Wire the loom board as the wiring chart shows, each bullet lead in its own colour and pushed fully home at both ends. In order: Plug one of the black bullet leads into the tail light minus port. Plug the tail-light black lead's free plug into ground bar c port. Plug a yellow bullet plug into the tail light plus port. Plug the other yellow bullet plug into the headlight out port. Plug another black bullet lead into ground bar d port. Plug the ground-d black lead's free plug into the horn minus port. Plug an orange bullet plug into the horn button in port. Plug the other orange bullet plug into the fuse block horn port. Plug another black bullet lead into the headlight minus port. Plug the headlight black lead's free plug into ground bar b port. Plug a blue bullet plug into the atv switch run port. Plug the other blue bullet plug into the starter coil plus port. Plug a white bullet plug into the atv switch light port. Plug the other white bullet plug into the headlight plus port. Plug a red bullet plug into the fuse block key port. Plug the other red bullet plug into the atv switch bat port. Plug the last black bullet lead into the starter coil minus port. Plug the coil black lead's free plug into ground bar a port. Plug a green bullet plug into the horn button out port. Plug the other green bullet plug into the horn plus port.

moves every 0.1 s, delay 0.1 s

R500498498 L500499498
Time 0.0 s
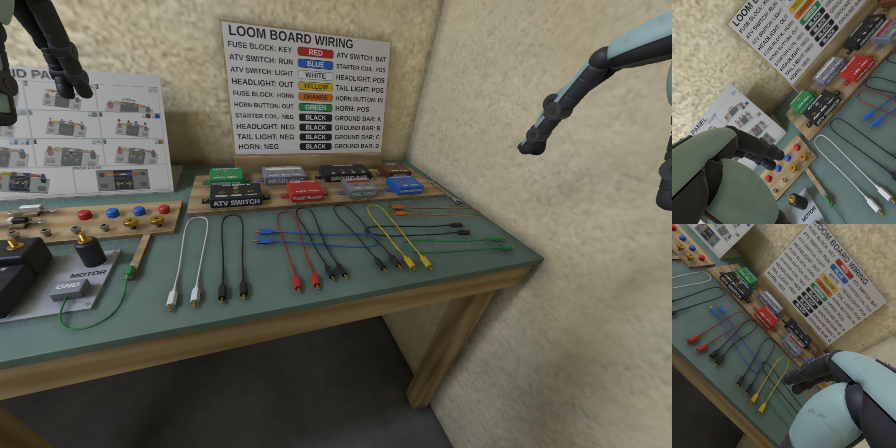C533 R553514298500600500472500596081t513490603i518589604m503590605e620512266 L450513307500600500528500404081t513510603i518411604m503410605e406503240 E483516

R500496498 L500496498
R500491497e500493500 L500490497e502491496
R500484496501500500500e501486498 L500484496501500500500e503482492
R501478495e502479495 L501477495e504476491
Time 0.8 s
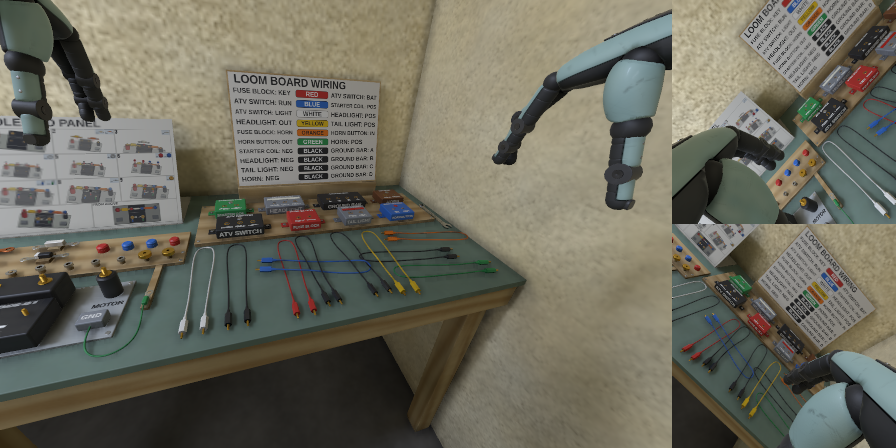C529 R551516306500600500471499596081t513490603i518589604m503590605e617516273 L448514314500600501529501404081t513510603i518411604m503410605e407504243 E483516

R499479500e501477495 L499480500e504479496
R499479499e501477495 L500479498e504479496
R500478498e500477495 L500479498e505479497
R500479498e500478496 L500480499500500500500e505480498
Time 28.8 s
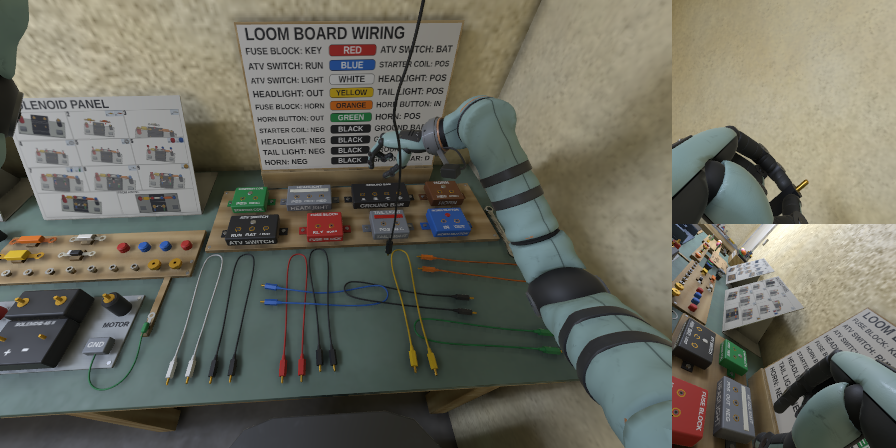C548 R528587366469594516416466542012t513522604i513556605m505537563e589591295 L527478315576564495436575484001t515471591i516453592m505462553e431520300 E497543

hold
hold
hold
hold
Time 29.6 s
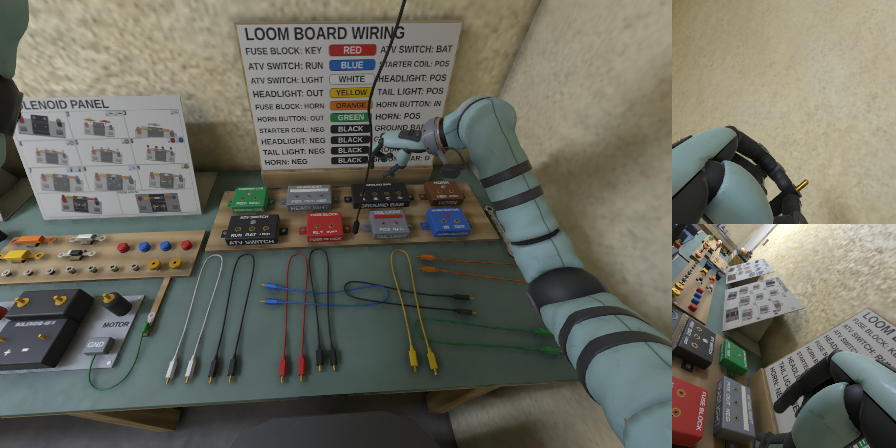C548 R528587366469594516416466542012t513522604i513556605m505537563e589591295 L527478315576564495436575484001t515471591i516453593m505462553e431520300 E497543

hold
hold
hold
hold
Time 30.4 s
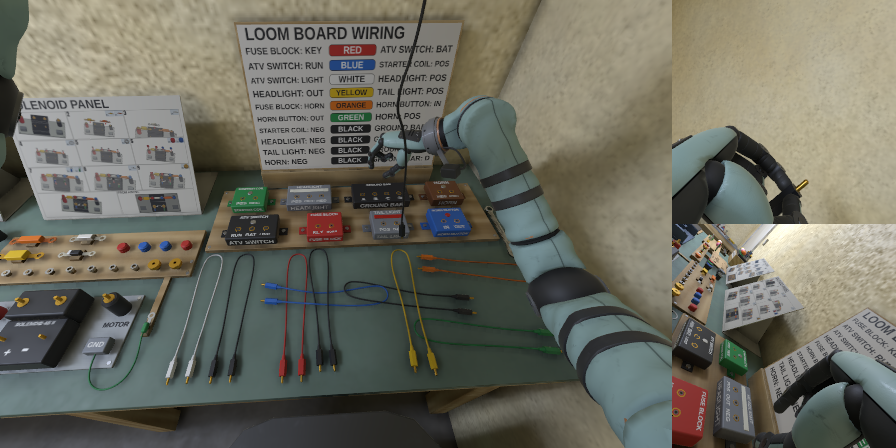C548 R528587366469594516416466542012t513522604i513556605m505537563e589591295 L527478315576564495436575484001t515471591i516453593m505462553e431520300 E497543

hold
hold
hold
hold
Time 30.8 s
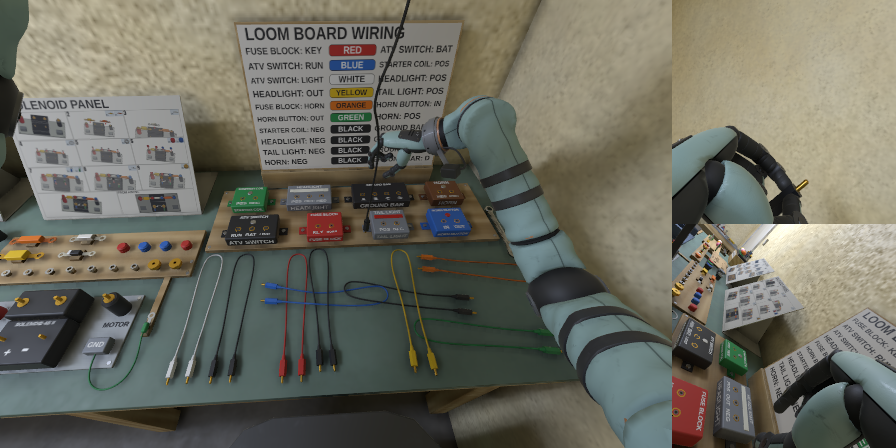C548 R528587366469594516416466542012t513522604i513556605m505537563e589591295 L527478315576564495436575484001t515471591i516453593m505462553e431520300 E497543

hold
hold
hold
hold
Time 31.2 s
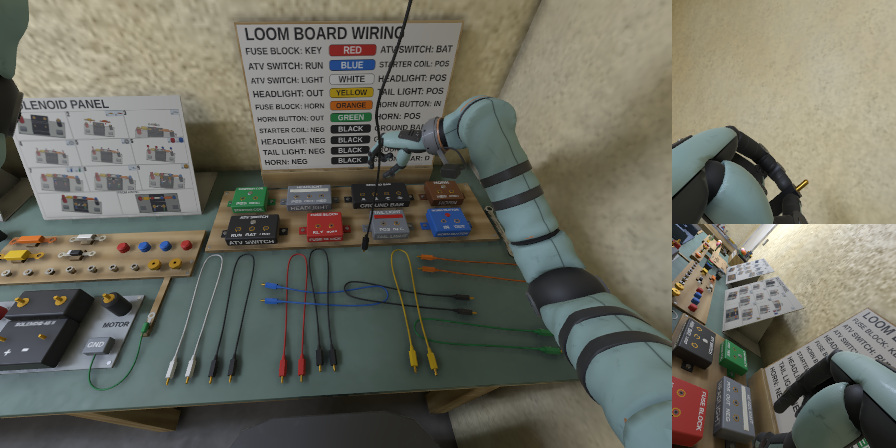C548 R528587366469594516416466542012t513522604i513556605m505537563e589591295 L527478315576564495436575484001t515471591i516453593m505462553e431520300 E497543

hold
hold
hold
hold
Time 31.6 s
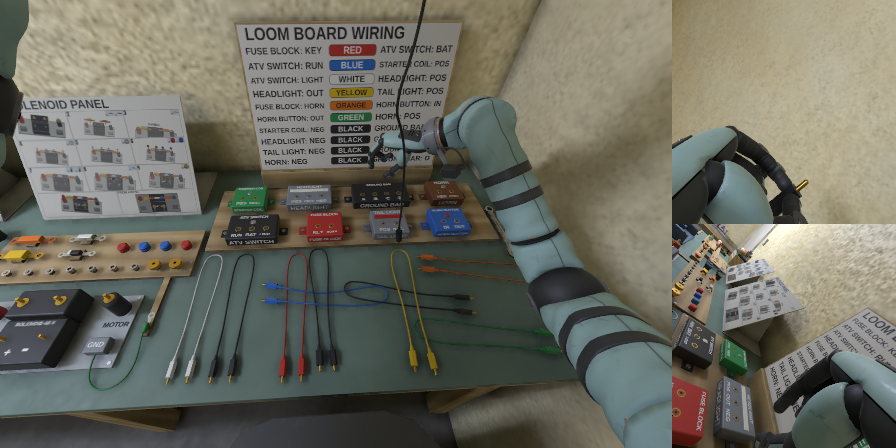C548 R528587366469594516416466542012t513522604i513556605m505537563e589591295 L527478315576564495436575484001t515471591i516453593m505462553e431520300 E497543

hold
hold
hold
hold
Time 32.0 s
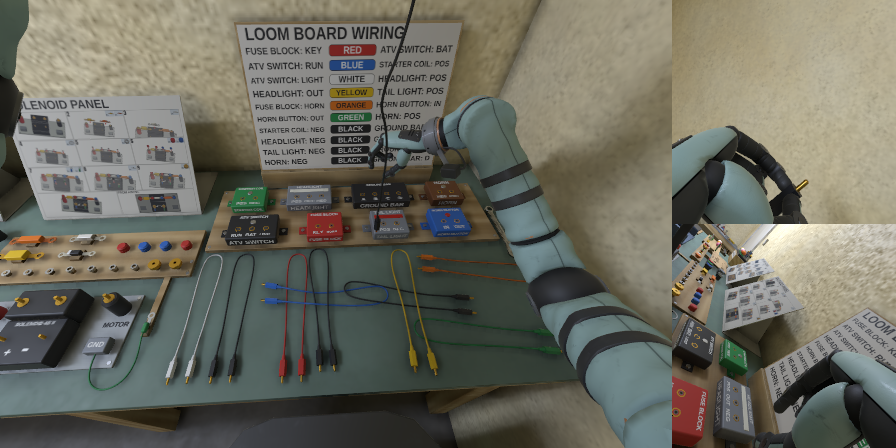C548 R528587366469594516416466542012t513522604i513556605m505537563e589591295 L527478315576564495436575484001t515471591i516453593m505462553e431520300 E497543

hold
hold
hold
hold
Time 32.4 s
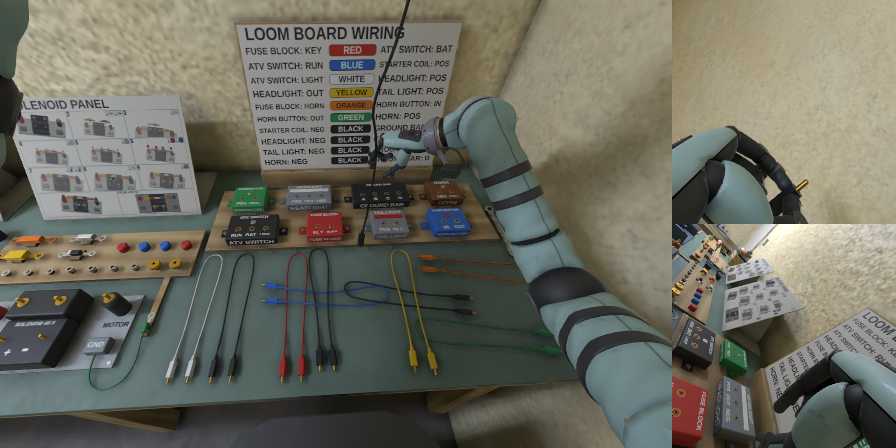C548 R528587366469594516416466542012t513522604i513556605m505537563e589591295 L527478315576564495436575484001t515471591i516453593m505462553e431520300 E497543

hold
hold
hold
hold
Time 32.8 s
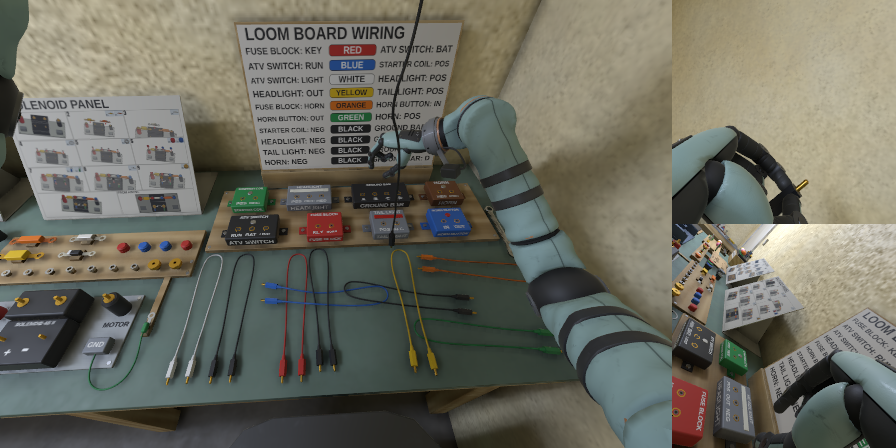C548 R528587366469594516416466542012t513522604i513556605m505537563e589591295 L527478315576564495436575484001t515471591i516453593m505462553e431520300 E497543

Lt502480487i504519484
hold
hold
hold
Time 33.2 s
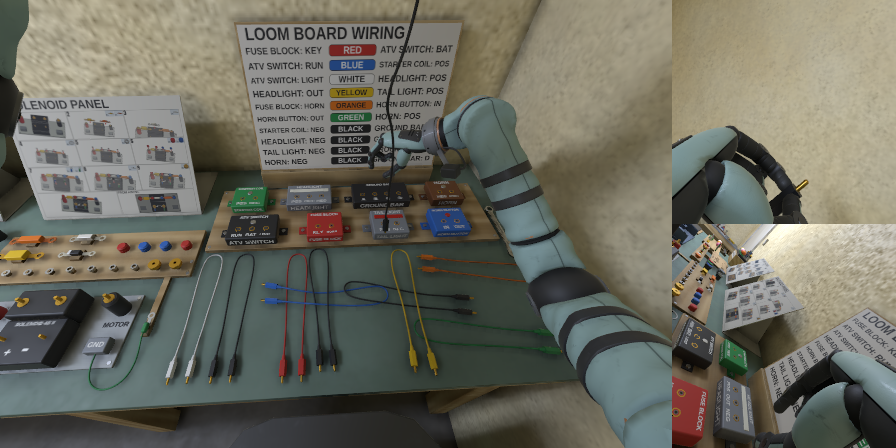C548 R528587366469594516416466542012t513522604i513556605m505537563e589591295 L527478315576564495436575484001t515471591i516453593m505462553e431520300 E497543

hold
hold
hold
hold
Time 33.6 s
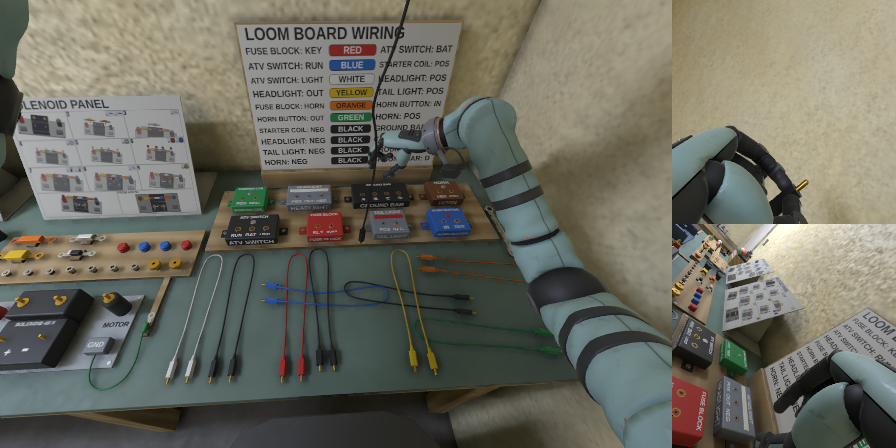C548 R528587366469594516416466542012t513522604i513556605m505537563e589591295 L527478315576564495436575484001t515471591i516453593m505462553e431520300 E497543

hold
hold
hold
hold
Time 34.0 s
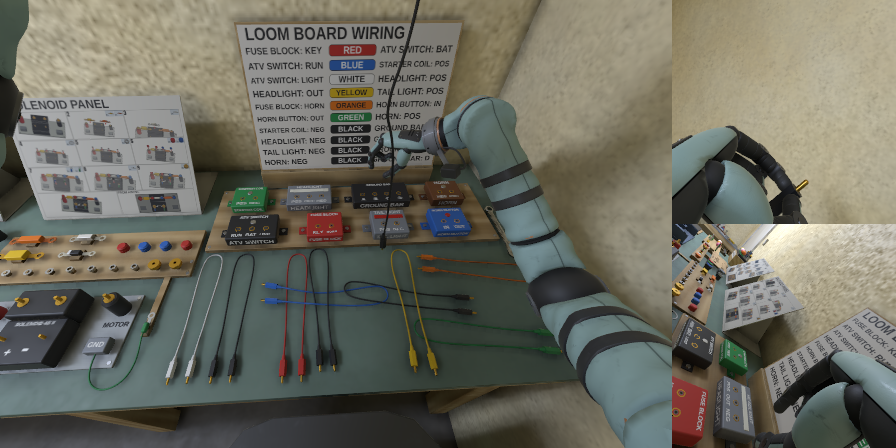C548 R528587366469594516416466542012t513522604i513556605m505537563e589591295 L527478315576564495436575484001t515471591i516453593m505462553e431520300 E497543

hold
hold
hold
hold
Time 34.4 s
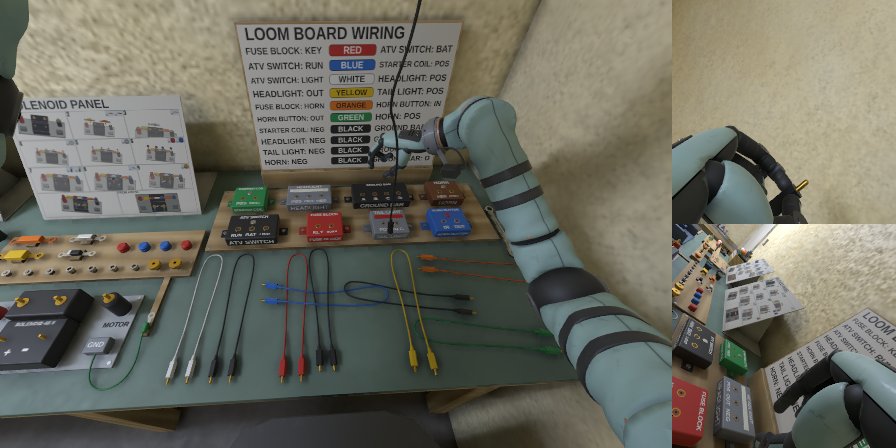C548 R528587366469594516416466542012t513522604i513556605m505537563e589591295 L527478315576564495436575484001t515471591i516453593m505462553e431520300 E497543

hold
hold
hold
hold
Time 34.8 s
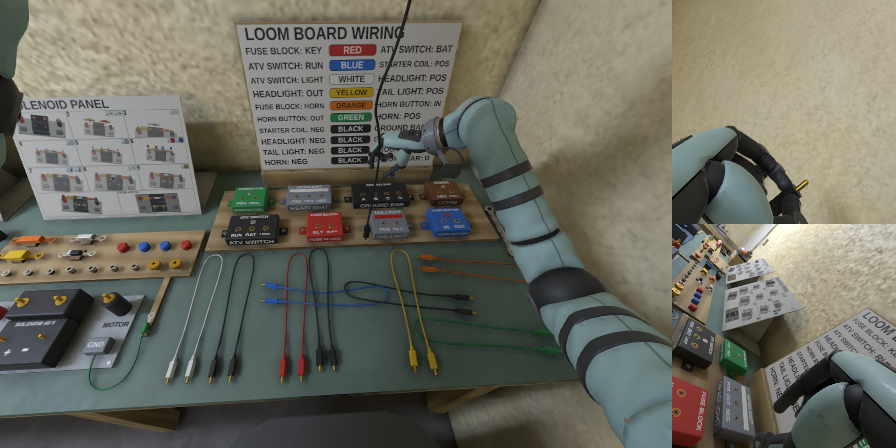C548 R528587366469594516416466542012t513522604i513556605m505537563e589591295 L527478315576564495436575484001t515471591i516453593m505462553e431520300 E497543

hold
hold
hold
hold
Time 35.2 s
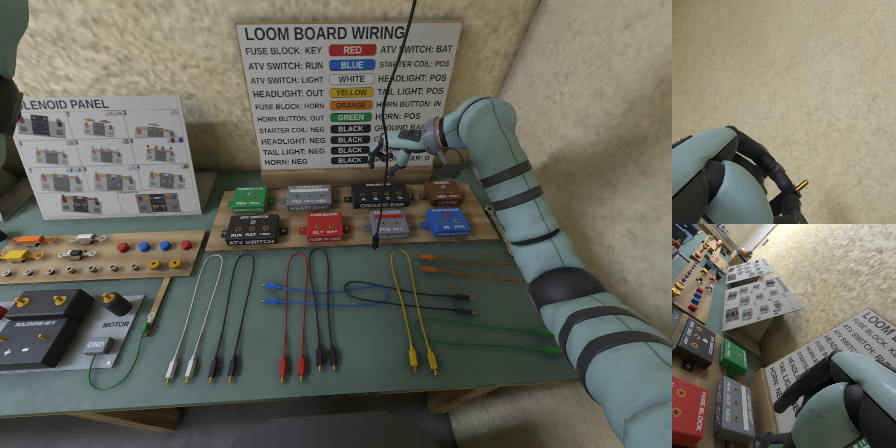C548 R528587366469594516416466542012t513522604i513556605m505537563e589591295 L527478315576564495436575484001t515471591i516453593m505462553e431520300 E497543

hold
hold
hold
hold
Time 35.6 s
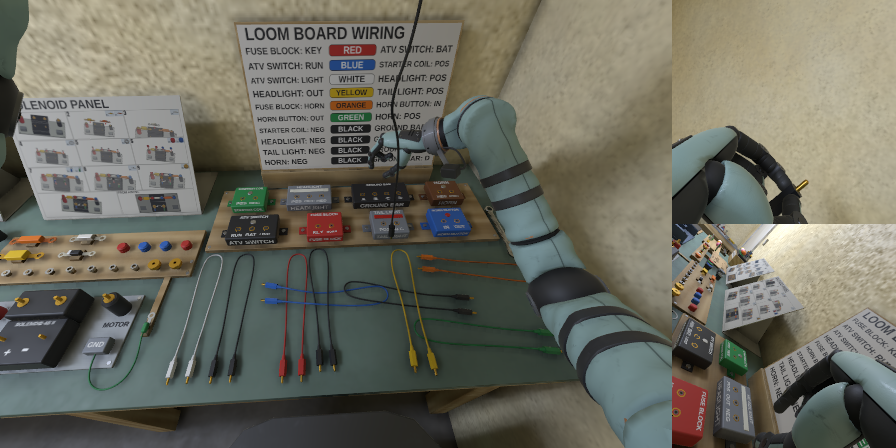C548 R528587366469594516416466542012t513522604i513556605m505537563e589591295 L527478315576564495436575484001t514471591i516453593m505462553e431520300 E497543

hold
hold
hold
hold
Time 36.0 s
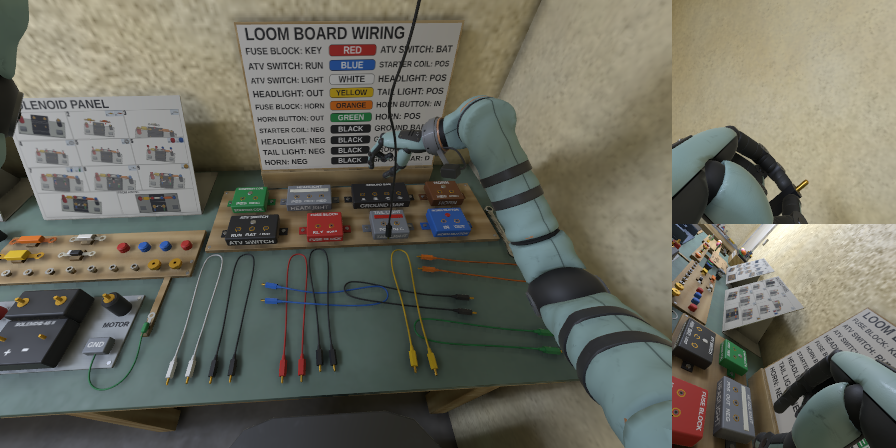C548 R528587366469594516416466542012t513522604i513556605m505537563e589591295 L527478315576564495436575484001t515471591i516453593m505462553e431520300 E497543

hold
hold
hold
hold
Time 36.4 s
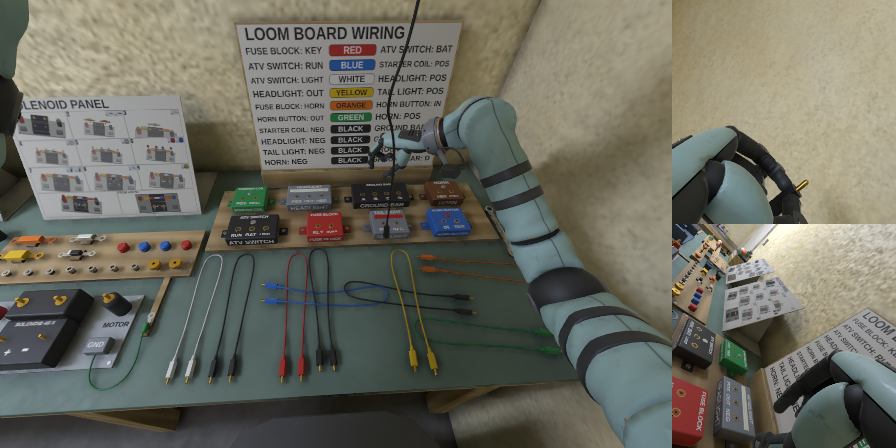C548 R528587366469594516416466542012t513522604i513556605m505537563e589591295 L527478315576564495436575484001t515471591i516453593m505462553e431520300 E497543

hold
hold
hold
hold
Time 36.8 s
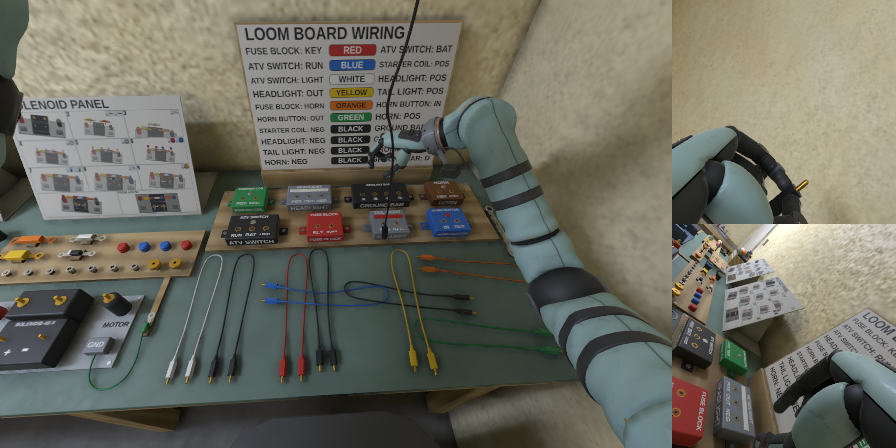C548 R528587366469594516416466542012t513522604i513556605m505537563e589591295 L527478315576564495436575484001t515471591i516453593m505462553e431520300 E497543

hold
hold
hold
hold
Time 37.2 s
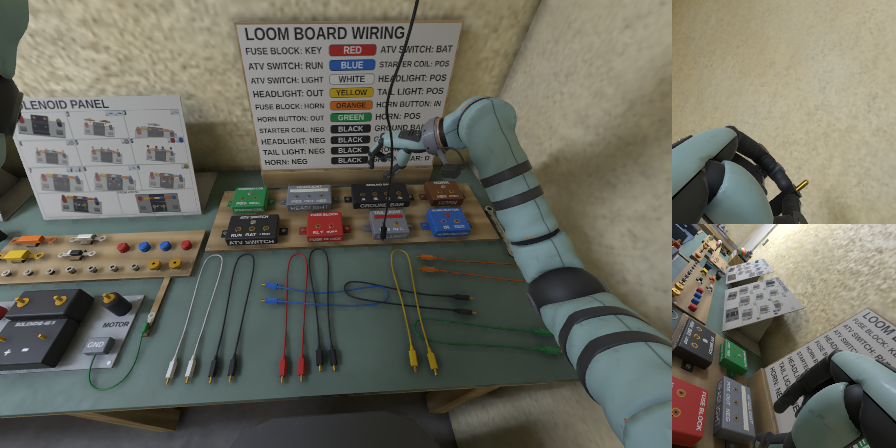C548 R528587366469594516416466542012t513522604i513556605m505537563e589591295 L527478315576564495436575484001t515471591i516453593m505462553e431520300 E497543

hold
hold
hold
hold
